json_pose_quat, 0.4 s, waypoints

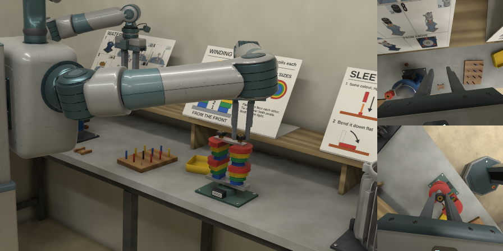R 594 -273 211, 0 0 -100, -83 55 0, 30. L 591 393 263, 0 0 -100, 30 -96 0, 42. Base. Camera -483 -1405 707, 58 76 -29, 80 -60 5
{"right": {"position": [0.594, -0.273, 0.211], "rotation": [0.001, -0.472, 0.881, 0.001], "gripper": 0.030}, "left": {"position": [0.591, 0.393, 0.263], "rotation": [0.000, -0.989, -0.149, 0.000], "gripper": 0.042}, "base": [0.000, 0.000, 0.000]}

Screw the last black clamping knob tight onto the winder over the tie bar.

{"right": {"position": [0.595, -0.272, 0.210], "rotation": [0.000, 0.051, 0.999, 0.000], "gripper": 0.000}}
